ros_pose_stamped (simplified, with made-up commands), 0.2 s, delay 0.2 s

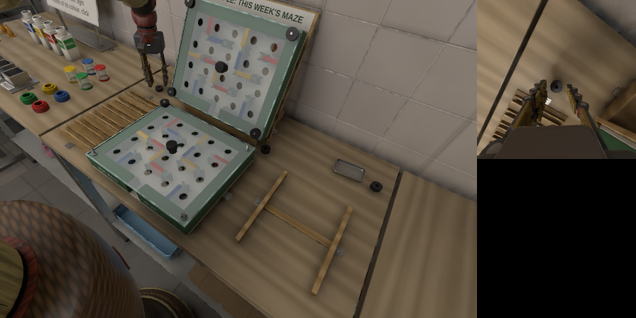R 664 505 908, -2 1 -100, 68 -73 -2, 44. Base. Camera 220 -294 1453, 51 41 -76, 67 -74 5
pose: {position: {x: 0.6645, y: 0.5049, z: 0.9082}, orientation: {x: -0.931, y: -0.365, z: 0.006, w: 0.007}}
gripper: {position: 0.0438}
base: {forward: 0.0000, left: 0.0000, turn_left: 0.000}

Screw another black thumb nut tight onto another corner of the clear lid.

pose: {position: {x: 0.6647, y: 0.5047, z: 0.9059}, orientation: {x: -0.931, y: -0.365, z: 0.005, w: 0.007}}
base: {forward: -0.0001, left: 0.0001, turn_left: 0.000}
